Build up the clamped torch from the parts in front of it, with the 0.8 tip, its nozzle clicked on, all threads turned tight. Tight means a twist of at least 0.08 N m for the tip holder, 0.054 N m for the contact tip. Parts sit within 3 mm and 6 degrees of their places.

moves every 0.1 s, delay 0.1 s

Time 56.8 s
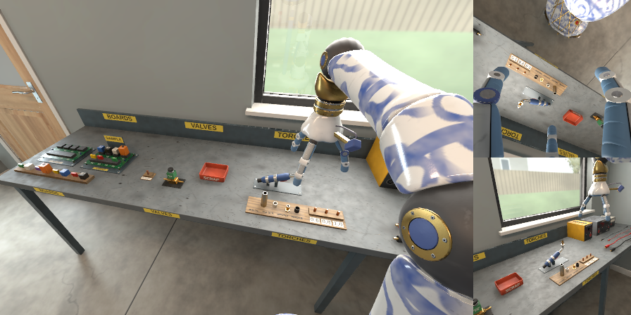C538 R551583349501600500402500517142t500418647i571541647m429541647e550538271

hold
B503500500
B509500499
B518500498
B527500497
B535499497
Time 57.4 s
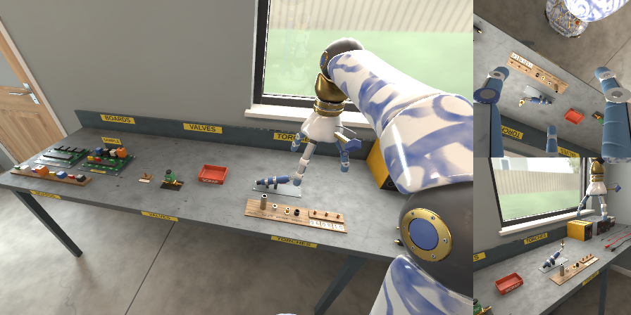C538 R551582349501600501402500517142t500418647i571541647m429541647e550538271

B539499496
B542499496
B541499496
B540499496
B536500496
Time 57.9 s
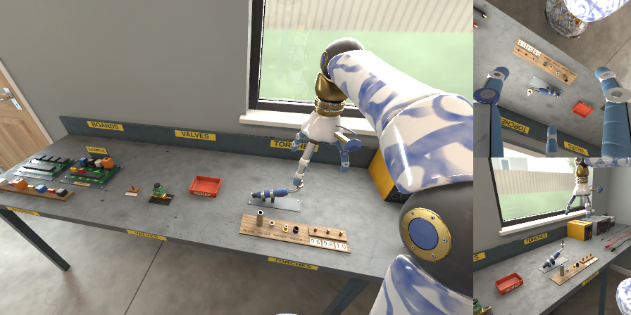C538 R551583349500600500402500517142t500418647i571541647m429541647e550538271

B530500497
B522500498
B514500499
hold
hold
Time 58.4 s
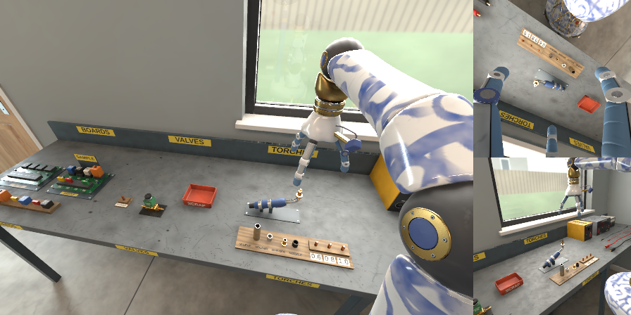C538 R551583349500600500402500517142t500418647i571541647m429541647e550538270

hold
hold
hold
hold
R500505499t500501500i499500500m501500500
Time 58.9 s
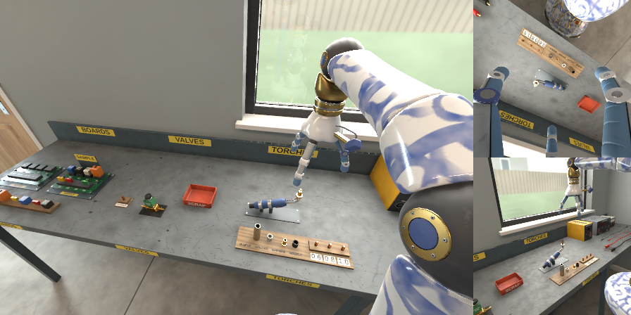C538 R551583349500600500402500517142t500418647i571541647m429541647e550538271

R501511499500499500500t500507500i494497500m506497500
R501518498500498500500t500512500i490494500m510494500
R502525498500497500500t500511500i490494500m510494500
R502532498500497500500t500509499i491495499m509495499
R502538498500497500500t500506500i491495500m509495500
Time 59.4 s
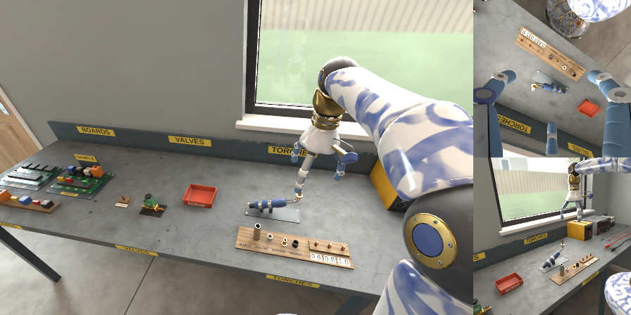C538 R552596349500600500401500513118t500432647i558533647m442533647e549537268

R502544497500497500500t500505500i491494500m509494500
R503548497500497500500t500505500i490494500m510494500
R503549496500497500500t500507500i490494500m510494500
R503549496500497500500t500508500i490494500m510494500
R503549496501497500500t500508500i490494500m510494500
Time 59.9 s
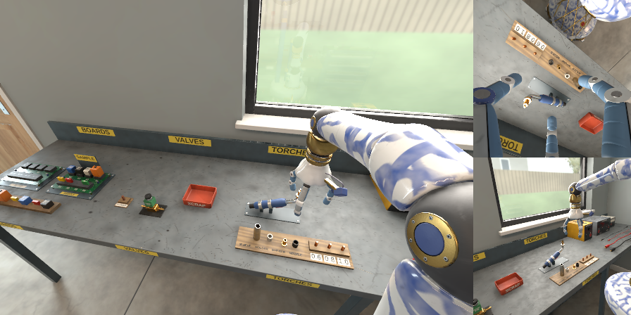C538 R553620347500600500400500508093t500441647i545526647m455526647e551538269

R503550497501497500500t500508500i490494500m510494500
R503550497500498500500t500508500i490494500m510494500
R502548497500498500500t500509500i489494500m511494500
R502545496500497500500t500510500i489494500m511494500
R502540497501497500500t500512500i489494500m511494500
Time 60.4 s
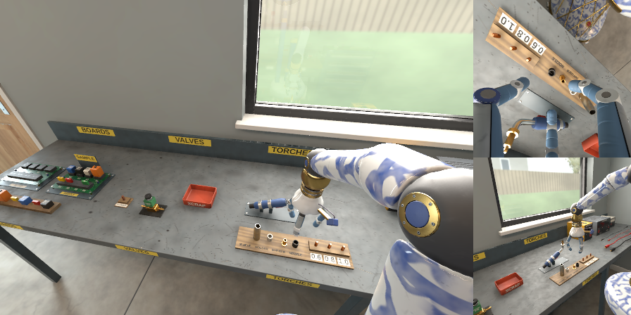C538 R555649345500600499400500502058t500456647i529516647m471516647e555541278

R502533498501497500500t500512500i495497500m505497500
R501527498500497500500t500512500i495497500m505497500
R500520498500497500500t500513500m503498500
R500514499t500505499i492496498m508496498
R500508500t500518493i475486487m525486487
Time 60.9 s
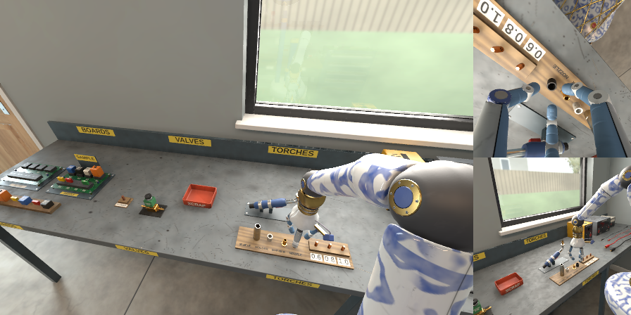C538 R555661345500600500400500498033t500472646i520512646m480511646e558544285

R500504500t500503500i499500500m501500500
R500502500t500511497i490494495m510494495
Rt500495504i513507506m487507506
Rt500496502
hold
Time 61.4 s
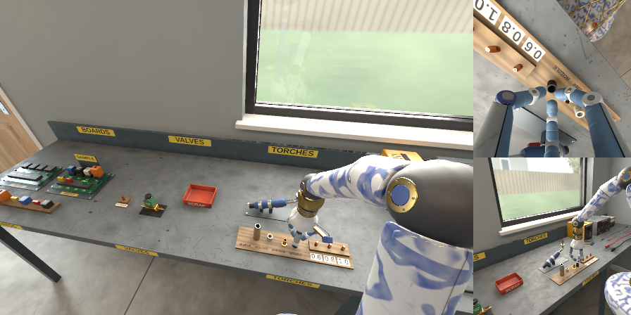C538 R555661345500600500400500498028t500477646i519511646m481511646e559545285

hold
hold
hold
R500503500
R500508500
R500512500
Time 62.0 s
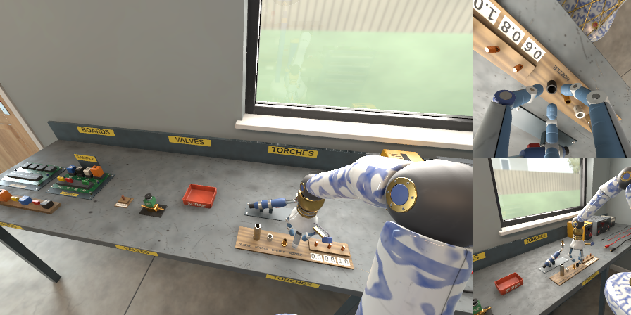C538 R555663345500600500400500498033t500475647i521512647m479512647e559545286

R500513500
R500511500
R500508500
R500505500
R500504500
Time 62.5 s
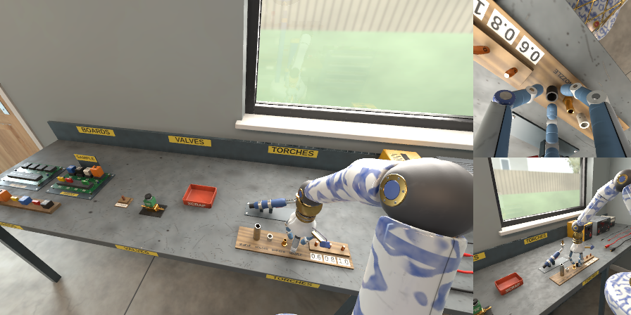C538 R555668345500600500400500498033t500475647i521512647m479512647e560547290

hold
hold
Rt500503500i497499500m503499500
Rt500505500i495497500m505497500
Rt500505500
Rt500505500i495497500m505497500
